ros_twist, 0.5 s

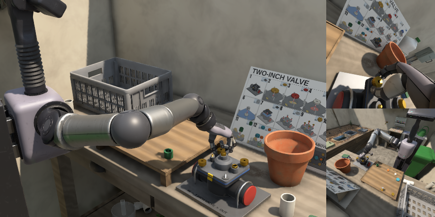R 515 -319 120, 0 1 -100, 91 -41 -1, 23, tips 13 22 104, 20 57 105, 5 57 105, -8 34 55. Base. Camera -179 -1133 768, 47 78 -42, 85 -53 -4

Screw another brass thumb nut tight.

twist: {linear: {x: 0.001, y: 0.000, z: 0.001}, angular: {x: 0.01, y: 0.00, z: -1.47}}
gripper: {position: 0.004}
thumb: {thumb_x: 0.004, thumb_y: 0.032, thumb_z: -0.011}
index: {index_x: -0.001, index_y: -0.018, index_z: -0.006}
middle: {middle_x: 0.000, middle_y: -0.015, middle_z: -0.007}
ring: {ring_x: 0.000, ring_y: 0.000, ring_z: -0.004}
cmd_vel: {linear: {x: 0.000, y: 0.000}, angular: {z: 0.000}}
